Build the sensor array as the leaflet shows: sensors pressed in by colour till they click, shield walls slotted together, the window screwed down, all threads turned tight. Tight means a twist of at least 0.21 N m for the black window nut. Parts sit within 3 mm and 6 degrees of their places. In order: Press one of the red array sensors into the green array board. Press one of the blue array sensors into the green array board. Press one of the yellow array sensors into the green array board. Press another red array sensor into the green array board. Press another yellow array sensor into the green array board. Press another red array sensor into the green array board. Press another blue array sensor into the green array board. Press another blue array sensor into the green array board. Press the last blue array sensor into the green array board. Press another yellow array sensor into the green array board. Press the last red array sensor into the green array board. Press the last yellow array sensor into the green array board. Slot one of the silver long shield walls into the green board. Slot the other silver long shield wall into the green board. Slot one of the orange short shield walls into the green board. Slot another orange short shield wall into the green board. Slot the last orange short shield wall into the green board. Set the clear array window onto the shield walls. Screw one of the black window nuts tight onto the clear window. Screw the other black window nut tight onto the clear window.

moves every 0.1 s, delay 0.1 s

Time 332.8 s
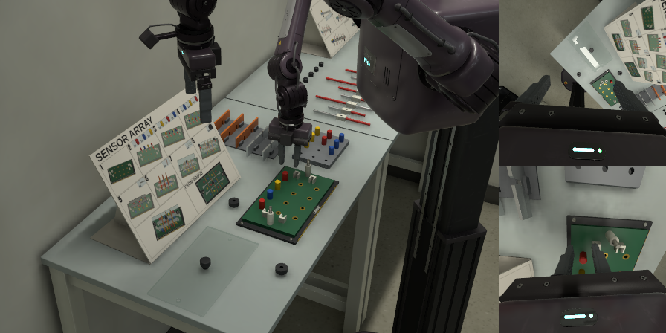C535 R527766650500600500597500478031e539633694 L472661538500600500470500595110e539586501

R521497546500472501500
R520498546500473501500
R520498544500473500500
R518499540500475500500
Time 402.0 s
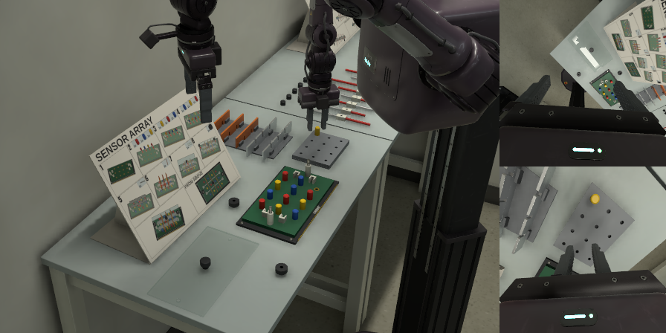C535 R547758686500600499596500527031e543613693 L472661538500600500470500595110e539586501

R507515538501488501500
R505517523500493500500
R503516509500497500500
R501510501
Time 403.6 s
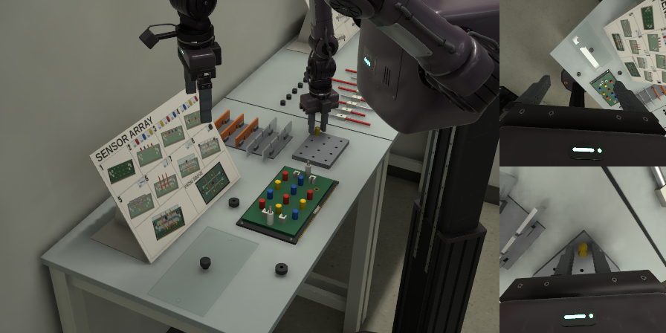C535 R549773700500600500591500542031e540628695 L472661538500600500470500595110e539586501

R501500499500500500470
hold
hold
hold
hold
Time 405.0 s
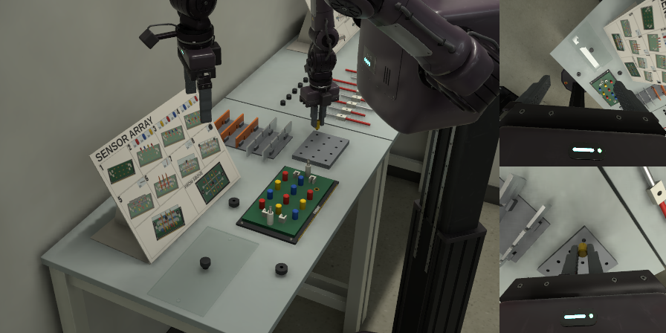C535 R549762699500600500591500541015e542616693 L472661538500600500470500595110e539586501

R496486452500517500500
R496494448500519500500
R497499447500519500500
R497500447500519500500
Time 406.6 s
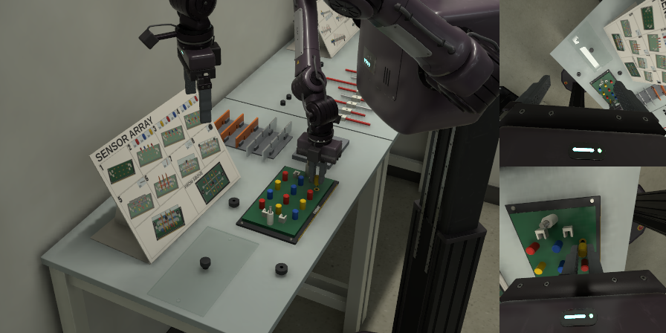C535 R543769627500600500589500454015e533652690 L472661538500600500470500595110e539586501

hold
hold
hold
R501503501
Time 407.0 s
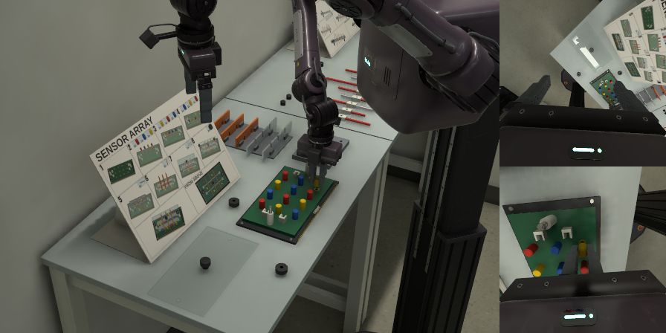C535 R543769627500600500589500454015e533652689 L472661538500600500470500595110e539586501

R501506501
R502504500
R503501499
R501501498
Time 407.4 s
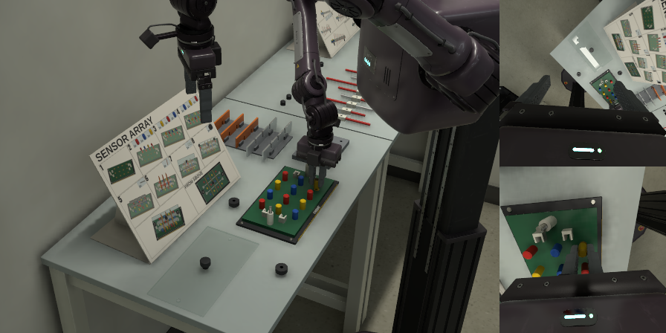C535 R543771627500600500589500454015e533653689 L472661538500600500470500595110e539586501

R499501499
R500500501
R501500502
R501501501500501501500
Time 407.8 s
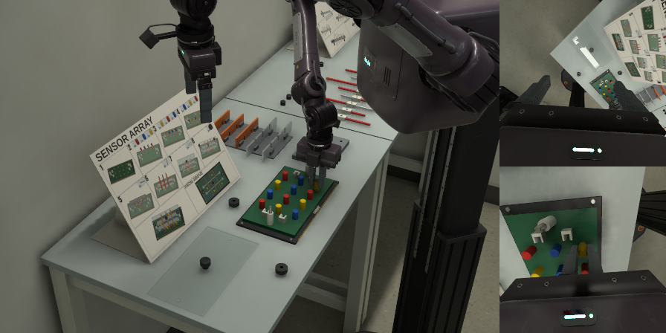C535 R543771627501600500589500455015e533653689 L472661538500600500470500595110e539586501

R501502500
hold
hold
hold
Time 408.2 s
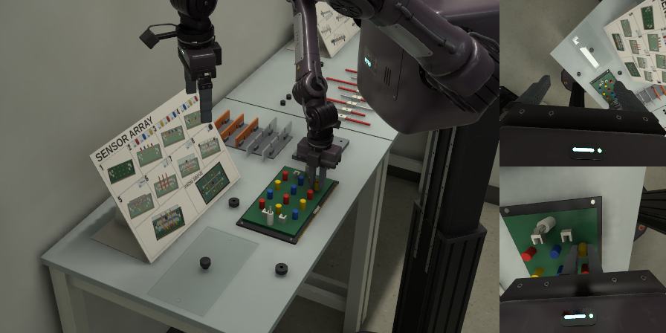C535 R543772627500600500589500454015e533653689 L472661538500600500470500595110e539586501

R501502500
R501505500
R501506500
R501507500
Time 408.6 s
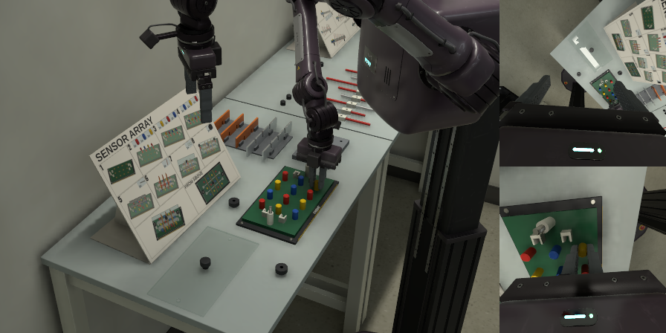C535 R543772627500600500589500454015e533654689 L472661538500600500470500595110e539586501

R501508500
hold
R501504500
R501500500
R501499500
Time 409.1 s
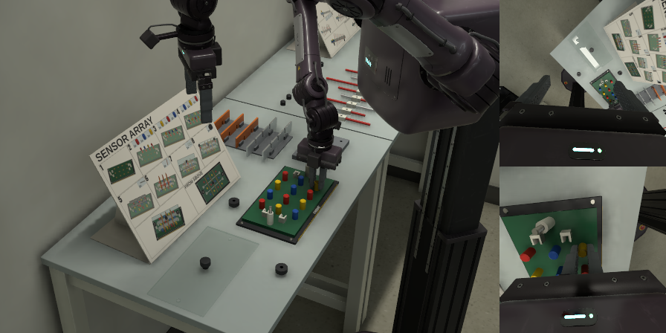C535 R543772627500600500589500454015e533654689 L472661538500600500470500595110e539586502

hold
hold
hold
R501499500500500500511
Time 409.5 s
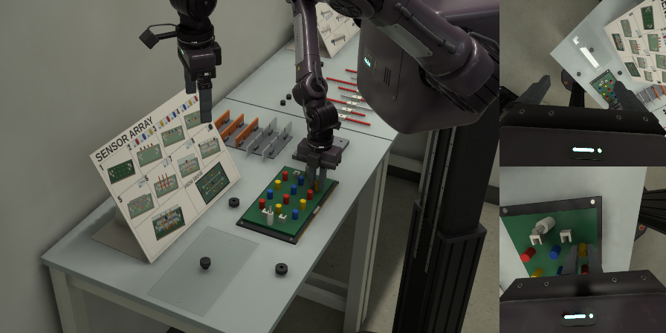C535 R543772627500600500589500454015e533654689 L472661538500600500470500595110e539586501

hold
hold
hold
hold
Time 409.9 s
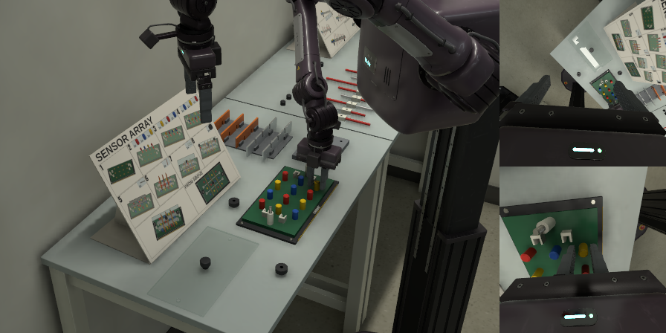C535 R543772627500600500589500454026e533654689 L472661538500600500470500595110e539586501

hold
R502497499
R502487499
R500476502
R494470512
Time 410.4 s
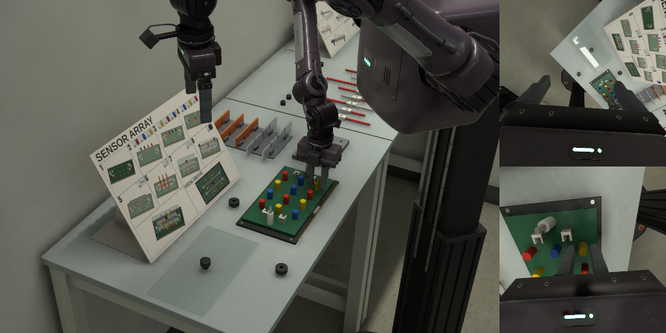C535 R543768627500600500589500454026e534649690 L472661538500600500470500595110e539586501

R487470524
R482480536
R478492544
R476499547
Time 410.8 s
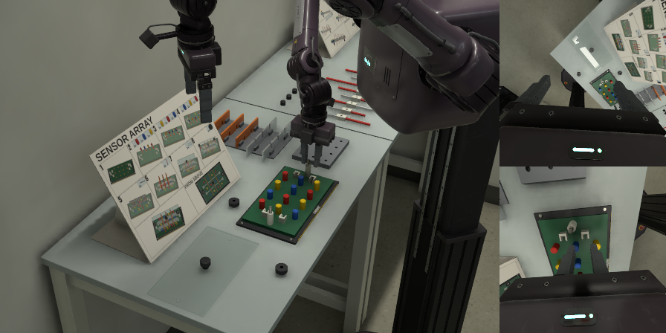C535 R536758640500600500589500454026e539631694 L472661538500600500470500595110e539586501

R475500547
R475499546
R475499546
R476499546
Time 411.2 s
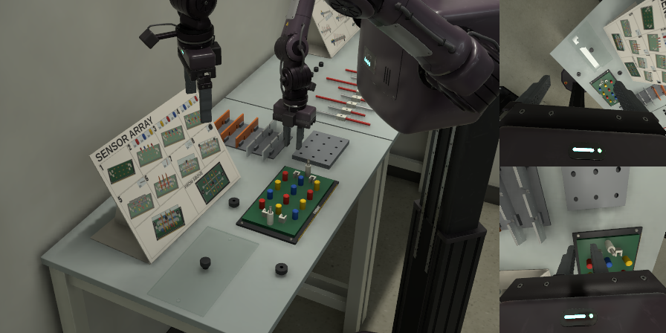C535 R525758661500600500589500454026e543622695 L472661538500600500470500595110e539586501

R476499547
R476499547
R476501546
R478509542
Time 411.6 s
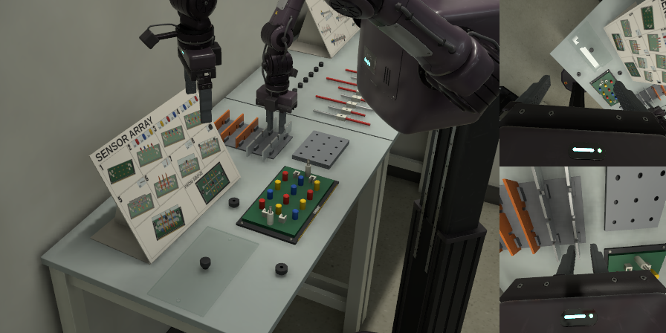C535 R513758682500600500589500454026e544621694 L472661538500600500470500595110e539586501

R482517535
R490520521
R497518507
R501510500
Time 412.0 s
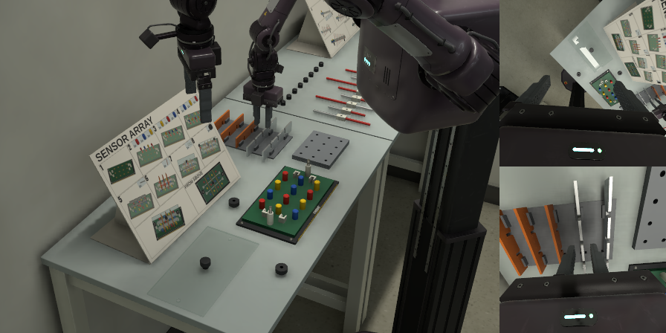C535 R506766694500600499589499454026e540629694 L472661539500600500470500595110e539586501

hold
hold
hold
R501506500
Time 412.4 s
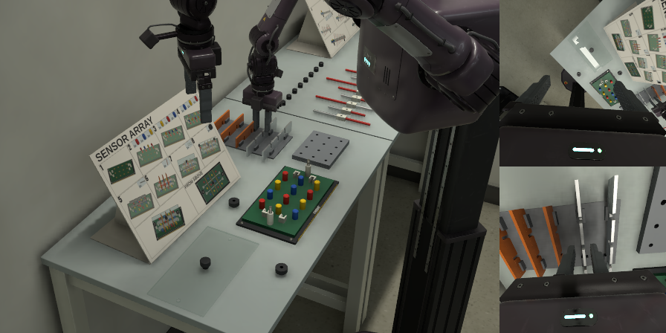C535 R506768694500600500589500454026e540629694 L472661538500600500470500595110e539586501

R501512500
R502513499
R502510499
R502505499
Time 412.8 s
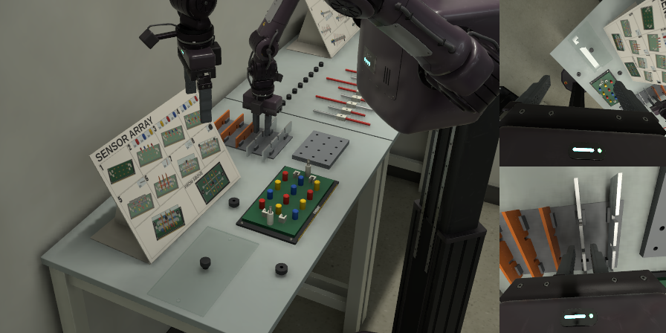C535 R506773694500600500589500454026e538634694 L472661538500600500470500595110e539586501

hold
hold
hold
R501499500500500500475
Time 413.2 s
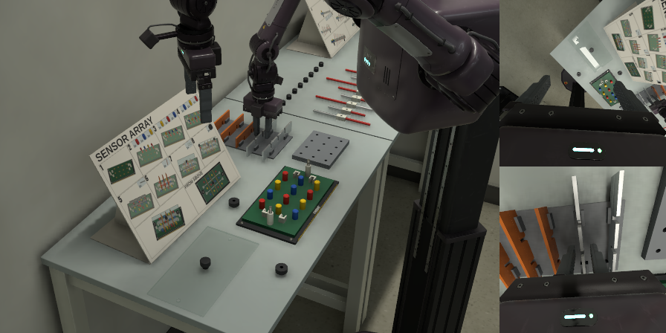C535 R507773694500600500589500454026e538634694 L472661538500600500470500595110e539586501

hold
hold
hold
hold
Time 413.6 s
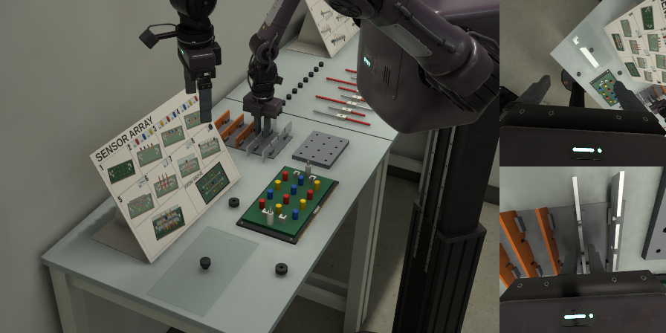C535 R507773694500600500589500454005e538634694 L472661538500600500470500595110e539586501

hold
R501498499
R501493499
R501487499
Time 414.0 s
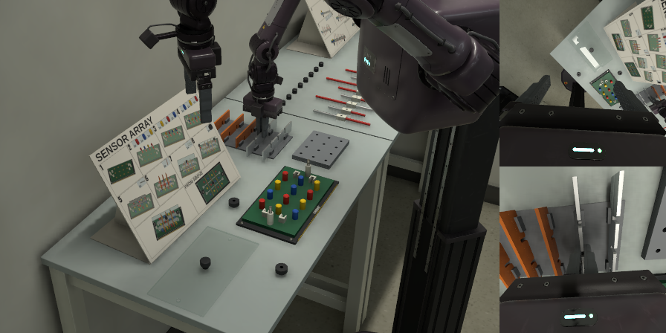C535 R506773694500600500589500454005e538633694 L472661538500600500470500595110e539586501

R502480495
R503475488
R505479472
R508487457
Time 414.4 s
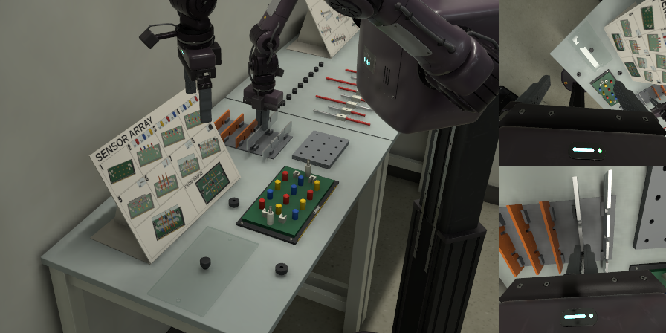C535 R507764688500600500589500454004e541626694 L472661538500600500470500595110e539586501

R510493450
R509496450
R509498449
R509498449500499500500
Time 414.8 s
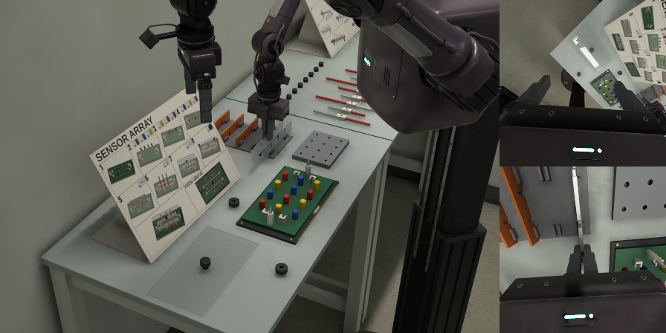C535 R511762666500600500589500454004e540628694 L472661538500600500470500595110e539586501

R509498449
R510498449
R510498449
R510498450
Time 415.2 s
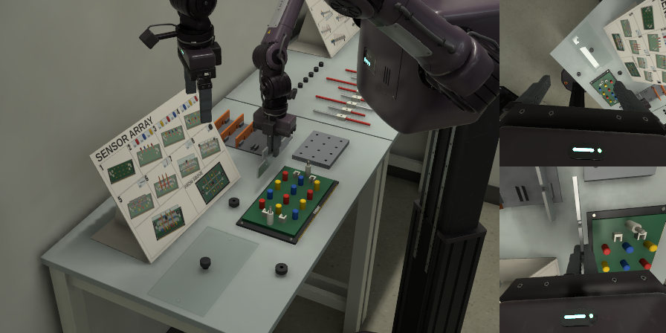C535 R515761644500600500589500454004e536638693 L472661538500600500470500595110e539586501

R509498450
R509498451e480534485
R507502459
R505506469
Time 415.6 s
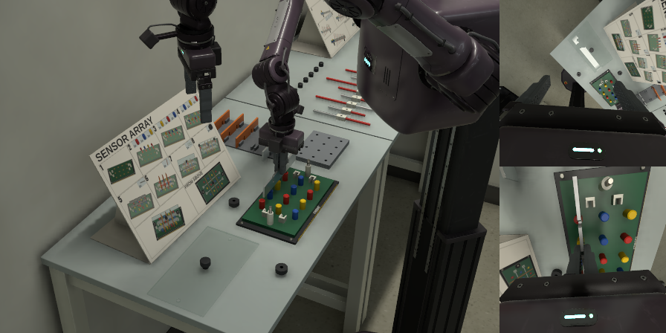C535 R518761624500600500589500454004e528652687 L472661538500600500470500595110e539586501

R505508483
R503507495
hold
hold
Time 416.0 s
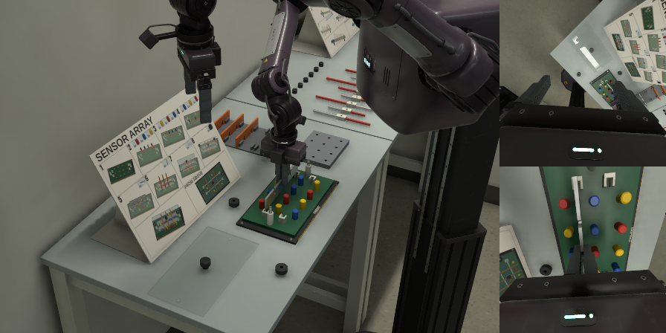C535 R519765619500600500589500454004e526656685 L472661538500600500470500595110e539586501

R501499500
hold
hold
R501501499
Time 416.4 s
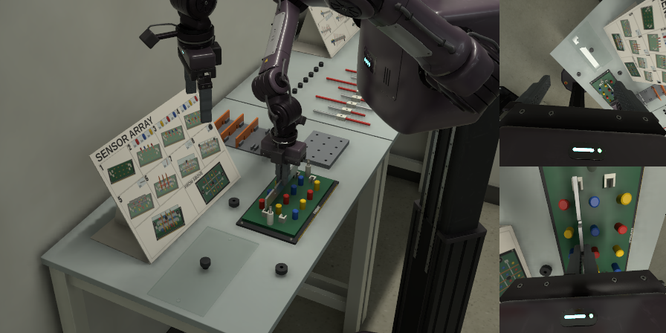C535 R519765620500600500589500454004e526656685 L472661538500600500470500595110e539586501

R501503498
R501504499
R501504500
R502502501
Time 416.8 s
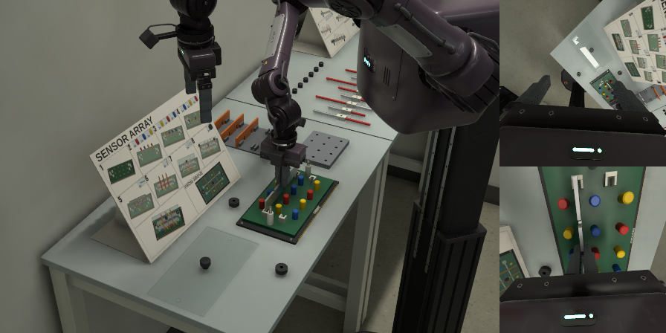C535 R519766619500600499589500455005e526657685 L472661538500600500470500595110e539586501

R503501502
R503502502501501500500
R502502501
R502503500
